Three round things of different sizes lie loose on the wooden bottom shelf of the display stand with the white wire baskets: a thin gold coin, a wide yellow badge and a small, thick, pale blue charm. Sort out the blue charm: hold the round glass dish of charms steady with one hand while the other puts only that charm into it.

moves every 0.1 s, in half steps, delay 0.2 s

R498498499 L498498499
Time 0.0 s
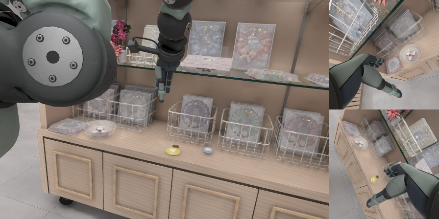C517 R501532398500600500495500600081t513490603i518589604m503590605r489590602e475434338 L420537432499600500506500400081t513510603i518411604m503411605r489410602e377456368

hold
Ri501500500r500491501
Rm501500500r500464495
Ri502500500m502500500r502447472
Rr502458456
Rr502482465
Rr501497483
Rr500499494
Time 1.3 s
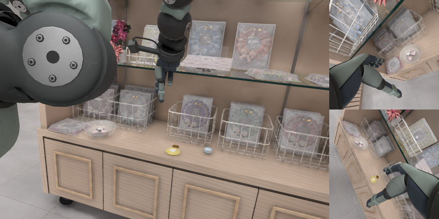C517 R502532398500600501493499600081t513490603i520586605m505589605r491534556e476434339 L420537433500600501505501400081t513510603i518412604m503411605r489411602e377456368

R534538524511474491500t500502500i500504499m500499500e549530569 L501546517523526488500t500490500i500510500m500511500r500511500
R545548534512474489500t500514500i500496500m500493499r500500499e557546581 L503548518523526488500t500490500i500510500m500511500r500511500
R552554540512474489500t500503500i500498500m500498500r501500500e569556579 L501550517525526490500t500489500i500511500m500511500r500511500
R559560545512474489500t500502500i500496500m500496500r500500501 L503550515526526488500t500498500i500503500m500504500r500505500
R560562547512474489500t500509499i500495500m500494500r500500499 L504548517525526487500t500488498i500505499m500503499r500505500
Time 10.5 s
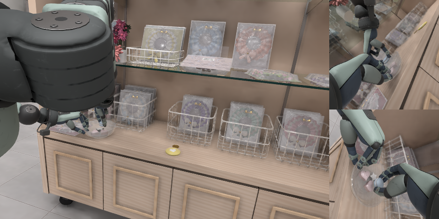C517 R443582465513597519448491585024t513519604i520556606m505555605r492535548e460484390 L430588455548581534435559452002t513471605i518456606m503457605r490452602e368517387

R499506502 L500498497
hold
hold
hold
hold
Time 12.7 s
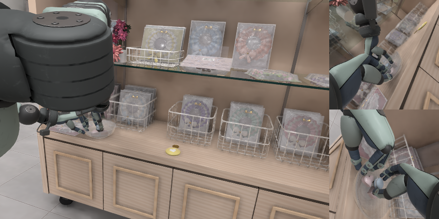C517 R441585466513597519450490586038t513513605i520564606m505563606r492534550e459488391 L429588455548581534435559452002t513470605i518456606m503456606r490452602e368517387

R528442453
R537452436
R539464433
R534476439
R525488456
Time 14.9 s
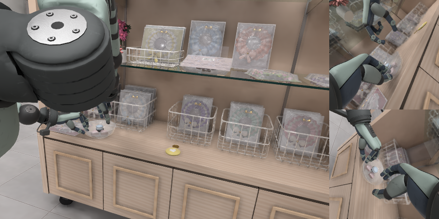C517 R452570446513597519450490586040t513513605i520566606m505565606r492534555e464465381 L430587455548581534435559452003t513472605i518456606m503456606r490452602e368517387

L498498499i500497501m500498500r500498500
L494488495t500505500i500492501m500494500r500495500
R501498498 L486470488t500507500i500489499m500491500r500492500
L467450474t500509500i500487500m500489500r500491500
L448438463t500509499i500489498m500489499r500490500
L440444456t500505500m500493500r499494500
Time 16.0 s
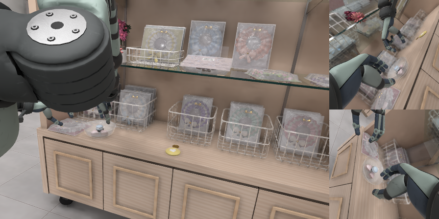C517 R452570446513597519450490586040t513513605i520566606m505565606r492534555e464465381 L415573445548581534435559452032t513484605i518439605m503439605r489438602e358495387

hold
hold
hold
hold
hold
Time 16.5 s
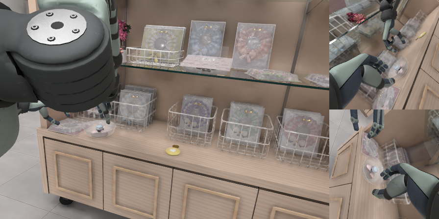C517 R452570446513597519450490586040t513513605i520566606m505565606r492534555e464465381 L413573443548581534435559452031t513483605i518439605m503439606r489439602e357494386

hold
hold
hold
hold
hold
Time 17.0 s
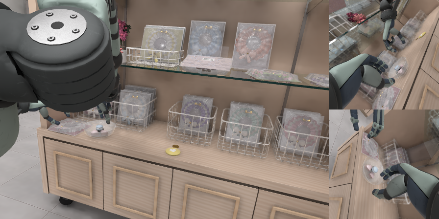C517 R452570446513597519450490586040t513513605i520566606m505565606r492534555e464465381 L413573443548581534435559452031t513483605i518439605m503439606r489439602e357494386

done
